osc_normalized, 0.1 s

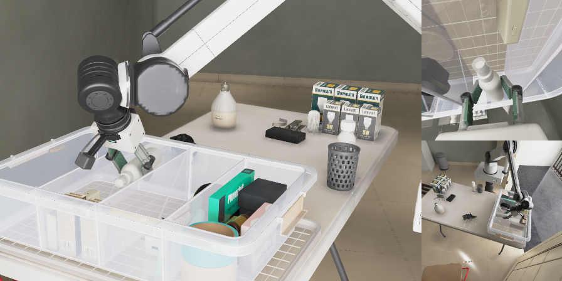R 673 336 98, 8 -56 -82, 100 6 5, 42. Base. Camera 57 1287 538, 41 -86 -31, -90 -44 3

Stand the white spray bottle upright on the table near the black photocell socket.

[-0.005, -0.014, 0.139, 0.006, 0.004, 0.002, 0.47, 0.000, 0.000, 0.000]
